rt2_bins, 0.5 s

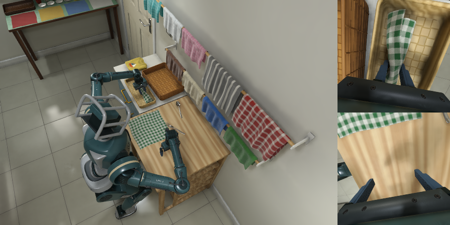R 379 -135 92, -2 0 -100, 100 0 -2, 110. L 462 473 26, 15 -14 -98, -99 1 -15, 30. Base. Camera -7 -730 1510, 31 50 -81, 88 -48 3

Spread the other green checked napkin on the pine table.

0 128 128 128 128 128 128 0 126 128 131 128 128 128 168 128 128 128
